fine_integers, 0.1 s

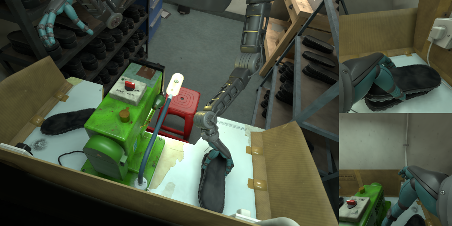R 489 -314 440, 34 54 -77, 94 -26 23, 96, tips 15 -28 114, 21 121 114, 4 122 115, -13 122 112. L 623 287 71, 58 0 -82, -1 -100 -1, 78, tips 15 0 126, 21 -92 126, 4 -93 125, -12 -94 121. Camera 943 70 796, -60 -5 -80, -24 96 12
48897,-31439,44011,-21380,-17729,-9437,9600,1501,-2807,11382,2108,12146,11382,383,12181,11511,-1261,12167,11190,62342,28684,7102,-29887,220,-9489,7756,1495,22,12602,2072,-9158,12620,412,-9309,12537,-1242,-9394,12142

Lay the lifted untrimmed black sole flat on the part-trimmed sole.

49364,-31535,44501,-21207,-17803,-9182,9600,1501,-2807,11282,2108,11846,11681,383,11881,11811,-1261,11967,11390,60448,28654,11302,-30022,1007,-9536,6300,1554,-3404,12622,1996,-6947,12545,470,-8205,12449,-1232,-8704,12244
